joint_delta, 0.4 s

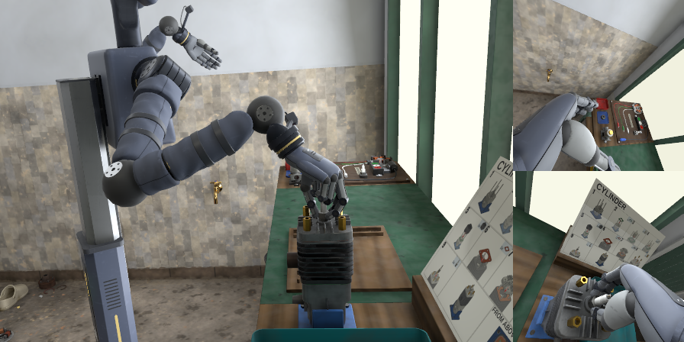R joints -45 38 71 116 48 -80 23, 230 -656 258, 0 0 -100, 64 -77 0, 12, tips 10 32 123, 23 59 124, 5 59 124, -10 42 56, -22 42 51. L joints 42 80 1 125 74 -91 123, 479 372 554, 64 -54 -54, -44 -84 32, 96, tips 15 12 123, 21 -106 124, 4 -106 125, -13 -107 122, -28 -104 102. Torso joints 862. Base. Camera -273 -1347 576, 45 86 -26, 88 -48 -7

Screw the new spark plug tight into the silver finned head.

R500502501499500499500504t500497500i500502500m500502500r500500500l500500500 L498500502500500500500500 B500500500
